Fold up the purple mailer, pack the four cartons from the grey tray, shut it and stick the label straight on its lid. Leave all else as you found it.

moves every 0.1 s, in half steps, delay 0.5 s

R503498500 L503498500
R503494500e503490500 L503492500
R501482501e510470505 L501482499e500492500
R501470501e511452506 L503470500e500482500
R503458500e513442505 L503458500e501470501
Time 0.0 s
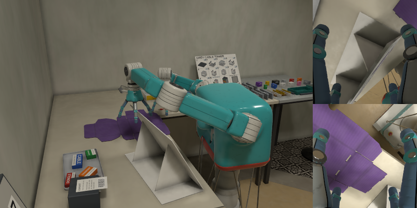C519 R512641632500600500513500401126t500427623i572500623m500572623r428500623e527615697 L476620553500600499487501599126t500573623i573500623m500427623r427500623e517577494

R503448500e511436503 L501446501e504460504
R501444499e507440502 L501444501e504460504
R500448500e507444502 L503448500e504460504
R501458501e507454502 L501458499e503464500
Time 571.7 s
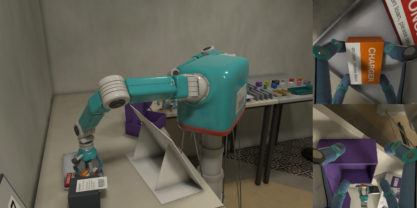C519 R513649668475585454534463414079t500453623i546500623m500546623r453500623e589578721 L428671512500600500410500457065t500539623i540500623m500461623r460500623e467567477

L502450499
L502418499e523458480
L503396505500498500500
L507404531500486500500
L511430561499472498500
L512462591499458498500
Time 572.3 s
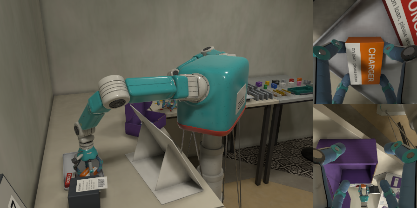C519 R513649668475585454534463414079t500453623i546500623m500546623r453500623e589578721 L428669512500600500410500457065t500539623i540500623m500461623r460500623e468566476

L516484609502450499500e461490563
L517492615502448499500
L519494614499446498500
L517494615500446500500
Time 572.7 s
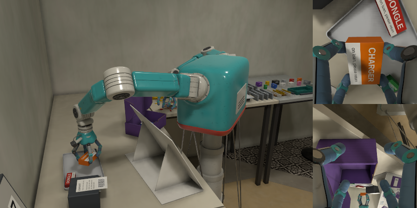C519 R513649668475585454534463414079t500453623i546500623m500546623r453500623e589578721 L429649517499600500413500450065t500539623i540500623m500461623r460500623e472556473

L517494615502446499500e469496588
L519494614502446499500e473498595
L521494613500446500500e479500598
L526494610500446500500e487502599
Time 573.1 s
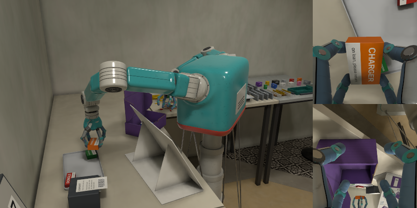C519 R513649668475585454534463414079t500453623i546500623m500546623r453500623e589578721 L432645541500600500437500422065t500539623i540500623m500461623r460500623e463555489

L538492603502446499500e495498589
L566490579502446499500e503486568
L596490552500448500500
L610490537500454500500
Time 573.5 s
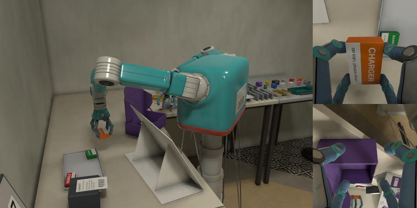C519 R513649668475585454534463413079t500453623i546500623m500546623r453500623e589578721 L436645566500600500474500404065t500539623i540500623m500461623r460500623e457555510

L612490531502462499500
L613494521502476499500e517474548
L614498516500490500500
L609500531
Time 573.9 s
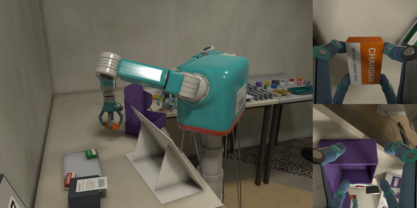C519 R513649668475585454534463414079t500453623i546500623m500546623r453500623e589578721 L447644586500600500515500401065t500539623i540500623m500461623r460500623e457552526

L601502552
L585506573
L566510587499502498500e535522593
L531516595499506498500i480501495r520501495e533532583
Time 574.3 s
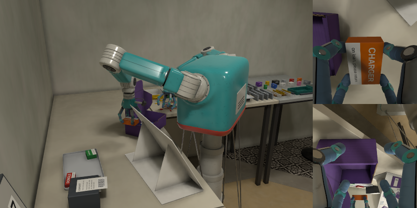C519 R513649668475585454534463414079t500453623i546500623m500546623r453500623e589578721 L472643593500600500537500407065t500539623i540500623m500461623r460500623e461546537

L493518595502508499500i480501495r520501495e522550564
L450520581502510499500i480501495r520501495e504558535
L423520558503510501500i481501495r520501495e496554516
L446512530i481501495r519501495e495532503
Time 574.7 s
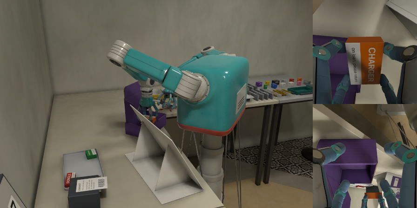C519 R513649668475585454534463414079t500453623i546500623m500546623r453500623e589578721 L492644606500600500537500407065t500539623i540500623m500461623r460500623e467548556

L484500507i481501495r519501495e500508504
Li481502495r519502495e501498502
Li481502495r519502495
L499504498500500500500i481502495r519502495
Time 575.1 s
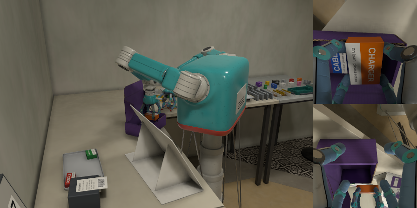C519 R513649668475585454534463414079t500453623i546500623m500546623r453500623e589578721 L487649625500600500531500405065t500539623i540500623m500461623r460500623e470560565

L500534500i481502495r519502495
L504566500500502500500i481502495r519502495
L503582498i481502495r519502495
L502578499i481502495r519502495e510556520
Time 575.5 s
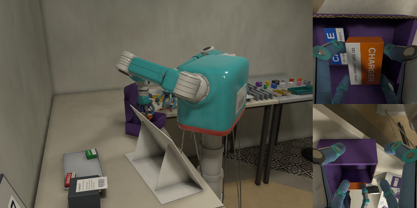C519 R513649668475585454534463414079t500453623i546500623m500546623r453500623e589578721 L482650627500600500530500404065t500539623i540500623m500461623r460500623e469561565

L502554499i481502495r519502495
L502526499i481502495r519502495
Li481502495r519502495
Li481502495r519502495
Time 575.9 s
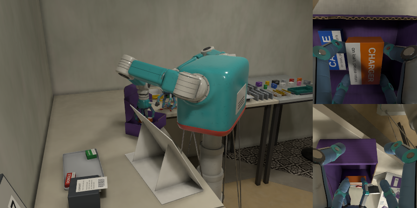C519 R513649668475585454534463414079t500453623i546500623m500546623r453500623e589578721 L482661627500600500529500404065t500539623i540500623m500461623r460500623e470570568

L502498499i481502495r519502496
Li481502495r519502496
Lt500489497i485502497m500515497r515502497
Lt500496499i495501499m500505499r505501499
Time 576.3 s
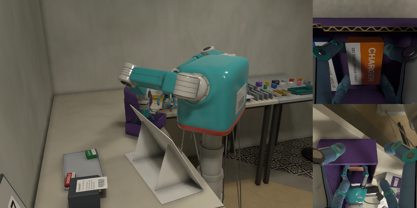C519 R513649668475585454534463414079t500453623i546500623m500546623r453500623e589578721 L482671627500600500529500404065t500539623i540500623m500461623r460500623e471575569

Lt500501500i501500500m500499500r499500500
Lt500502500i502500500m500498500r498500500
Lt500503500i503500500m500497500r497500500
Lt500504500i504500500m500496500r496500500
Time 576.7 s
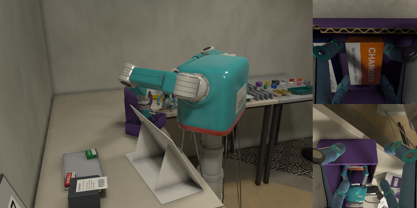C519 R513649668475585454534463414079t500453623i546500623m500546623r453500623e589578721 L482671627500600500529500404065t500539623i540500623m500461623r460500623e471575569

Lt500511500i510500500m500489500r490500500
Lt500509500m500491500
Lt500505500i506500500m500494500r495500500
Li502500500
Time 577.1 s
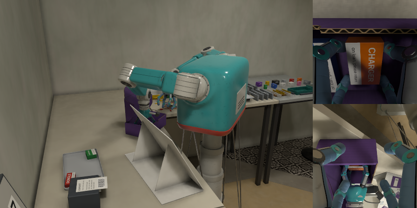C519 R513649668475585454534463414079t500453623i546500623m500546623r453500623e589578721 L482671627500600500529500404069t500542623i542500623m500459623r458500623e471575569

L500492500
L502468499
L502442499
L501430497
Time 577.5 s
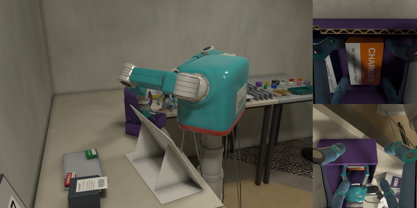C519 R513649668475585454534463414079t500453623i546500623m500546623r453500623e589578721 L482671627500600500529500404088t500551623i551500623m500450623r449500623e471575569

L507428496e498446489
L529428483498498501500
L554432466500494500500
L565446441500492500500
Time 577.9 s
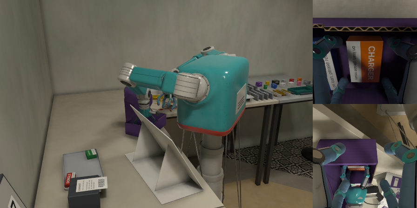C519 R513649668475585454534463414079t500453623i546500623m500546623r453500623e589578721 L482667627500600500529500404089t500551623i552500623m500449623r449500623e470571568

L551464418500492500500
L510476403499492498500e481450441
L466480399499494498500
L431484408500496500500
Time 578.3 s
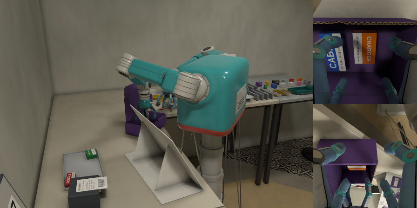C519 R513649668475585454534463414079t500453623i546500623m500546623r453500623e589578721 L485654626500600500529500404089t500551623i552500623m500449623r449500623e470561566

L409490426
L395494453
L387496474498502501500e483514445
L384498481498510501500e486518457
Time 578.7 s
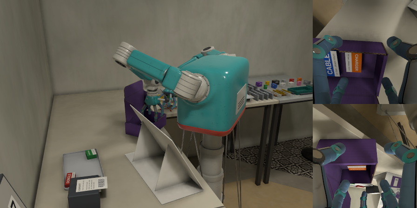C519 R513649668475585454534463414079t500453623i546500623m500546623r453500623e589577721 L493644606500600501536501407089t500551623i552500623m500449623r449500623e466546551

L385500475498518501500e485526455
L386504465500526500500e486530457
L392506455501532502500e489528458
L412504434501532502500
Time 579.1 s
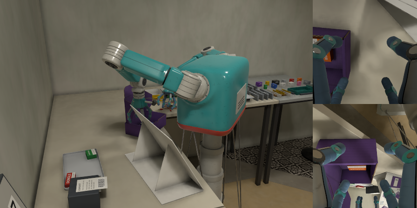C519 R513649668475585454534463414079t500453623i546500623m500546623r453500623e589578721 L472643592500600501537501407089t500551623i552500623m500449623r449500623e460547533

L437504410501532502500
L454504392499530503500
L464504384499528503500e513500413
L466504385500528500500e518498417
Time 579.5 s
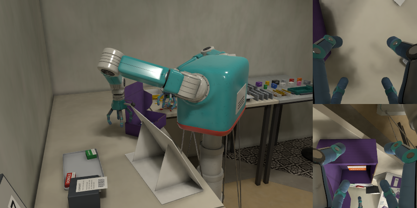C519 R513649668475585454534463414079t500453623i546500623m500546623r453500623e589578721 L449644587501600500525500403089t500551623i552500623m500449623r449500623e457552526

L468502387500528500500
L466504385498528501500
L466504385498528501500
L466504385501528502500e527506440
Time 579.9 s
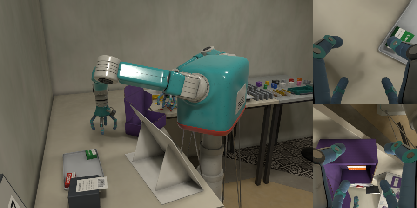C519 R513649668475585454534463414079t500453623i546500623m500546623r453500623e589578721 L432645565500600500499500400089t500551623i552500623m500449623r449500623e458555505

L466504385501528502500
L466504385498528501500
L467504382498528501500
L466504385500528500500
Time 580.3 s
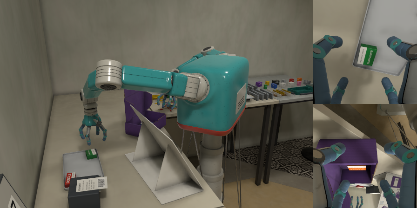C519 R513649668475585454534463414079t500453623i546500623m500546623r453500623e589578721 L425647540500600500477500403089t500551623i552500623m500449623r449500623e463557487

L470502395500526500500
L482500434498516501500e507506489
Le502498499
L500498500
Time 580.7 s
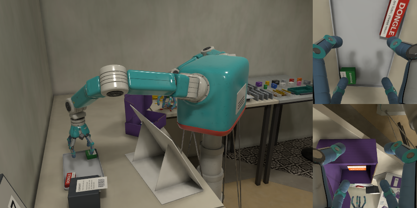C519 R513649668475585454534463414079t500453623i546500623m500546623r453500623e589578721 L417648514500600500457500410089t500551623i552500623m500449623r449500623e469559476

hold
L500500500501504502500t500504500i503500500m500496500r496500500
L501508506501524502500
L500518512500546500500t500503500
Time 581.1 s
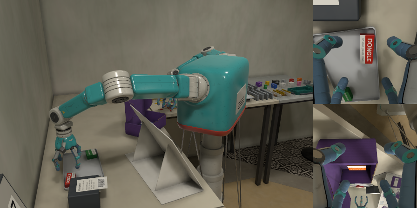C519 R513649668475585454534463414079t500453623i546500623m500546623r453500623e589578721 L412649496500600500444500417089t500551623i552500623m500449623r449500623e471561473

L499524514500556500500
L498526515500558500500e486514515
L498528515498558501500e485512518
L499534514499554503500
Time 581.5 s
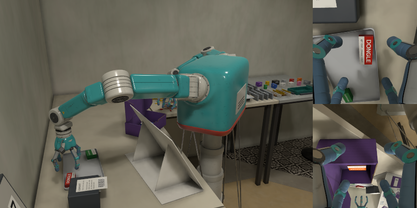C519 R513649668475585454534463414079t500453623i546500623m500546623r453500623e589578721 L412650496500600500441500419092t500553623i553500623m500447623r447500623e471561473

L500552512501546502500
L499564510500536500500
L500552504500520500500
L501528502
